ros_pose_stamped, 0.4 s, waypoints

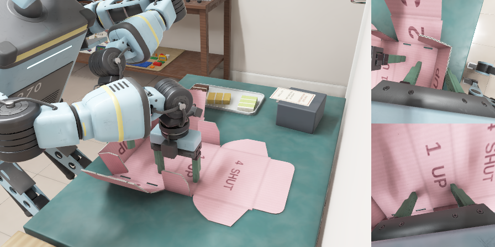R 608 -81 15, 0 0 -100, 100 4 0, 84. L 446 -84 59, 25 -32 -92, -97 -2 -26, 56. Base. Camera 942 -665 583, -39 75 -54, 90 43 -5
right_pose: {position: {x: 0.6079, y: -0.0813, z: 0.0148}, orientation: {x: -0.692, y: -0.721, z: -0.001, w: 0.001}}
right_gripper: {position: 0.0840}
left_pose: {position: {x: 0.4459, y: -0.0836, z: 0.0595}, orientation: {x: 0.684, y: -0.700, z: 0.204, w: 0.022}}
left_gripper: {position: 0.0563}
base: {forward: 0.0000, left: 0.0000, turn_left: 0.000}

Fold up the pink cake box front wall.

right_pose: {position: {x: 0.6064, y: -0.0817, z: -0.0001}, orientation: {x: -0.691, y: -0.723, z: 0.003, w: 0.003}}
right_gripper: {position: 0.0843}
left_pose: {position: {x: 0.4497, y: -0.0872, z: 0.0541}, orientation: {x: 0.696, y: -0.689, z: 0.170, w: 0.107}}
left_gripper: {position: 0.0162}
base: {forward: 0.0001, left: 0.0000, turn_left: 0.000}
